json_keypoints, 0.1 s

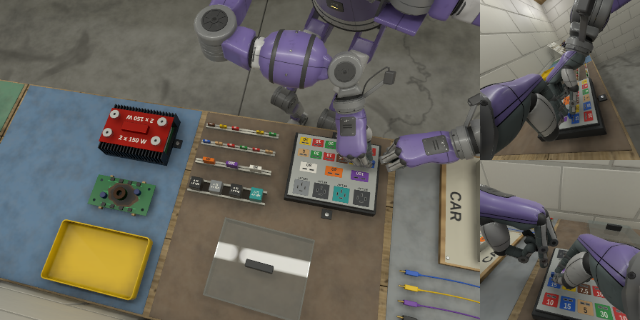R 426 282 59, -7 48 -87, 97 24 6, 0, tips 15 39 124, 17 54 125, 6 45 62, -10 42 56. L 414 315 86, 14 -32 -94, -60 72 -34, 0, tips 21 -44 81, 17 -48 125, 6 -43 74, -10 -40 66. Base. Camera 800 256 827, -27 -28 -92, -54 84 -9
{"right": {"points": [433.7, 224.3, 164.0, 416.0, 279.9, 58.7, 435.4, 284.7, 59.8], "thumb": [15.1, 39.0, 124.2], "index": [17.2, 54.2, 125.3], "middle": [6.2, 44.9, 62.3], "ring": [-10.2, 42.3, 55.9]}, "left": {"points": [396.6, 353.2, 198.6, 407.5, 321.9, 82.8, 419.6, 307.5, 89.6], "thumb": [21.3, -44.2, 80.6], "index": [17.4, -47.8, 124.5], "middle": [6.0, -43.5, 74.4], "ring": [-9.8, -40.2, 66.3]}, "base": [0.0, 0.0, 0.000]}

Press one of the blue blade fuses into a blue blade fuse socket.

{"right": {"points": [433.7, 224.0, 164.3, 415.8, 279.6, 59.0, 435.7, 284.5, 60.2], "thumb": [16.2, 49.5, 120.3], "index": [18.4, 44.5, 121.5], "middle": [6.2, 44.9, 62.1], "ring": [-10.2, 43.3, 55.9]}, "left": {"points": [396.5, 353.2, 198.6, 407.5, 322.0, 82.8, 419.6, 307.6, 89.6], "thumb": [21.2, -44.1, 80.6], "index": [17.4, -47.7, 124.5], "middle": [5.7, -43.4, 73.8], "ring": [-9.8, -40.2, 66.2]}, "base": [-0.2, 0.0, 0.000]}
